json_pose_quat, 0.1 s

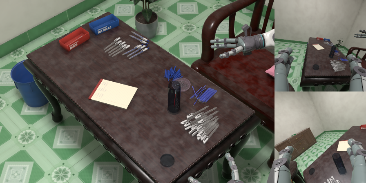R 424 -430 380, 98 16 -9, 12 -93 -36, 126, tips 0 -75 146, 12 74 147, -12 74 147. L 498 98 324, 54 -83 -11, -82 -55 14, 126, tips 0 75 145, 12 -74 147, -12 -74 147. Camera 651 763 1412, 7 -68 -73, -100 -4 -6
{"right": {"position": [0.424, -0.430, 0.380], "rotation": [0.177, -0.733, 0.077, -0.652], "gripper": 0.126, "thumb": [0.000, -0.075, 0.146], "index": [0.012, 0.074, 0.147], "middle": [-0.012, 0.074, 0.147]}, "left": {"position": [0.498, 0.098, 0.324], "rotation": [0.360, 0.677, -0.308, 0.563], "gripper": 0.126, "thumb": [0.000, 0.075, 0.145], "index": [0.012, -0.074, 0.147], "middle": [-0.012, -0.074, 0.147]}}

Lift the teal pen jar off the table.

{"right": {"position": [0.425, -0.430, 0.356], "rotation": [0.178, -0.733, 0.077, -0.652]}, "left": {"position": [0.498, 0.098, 0.304], "rotation": [0.361, 0.676, -0.308, 0.564]}}
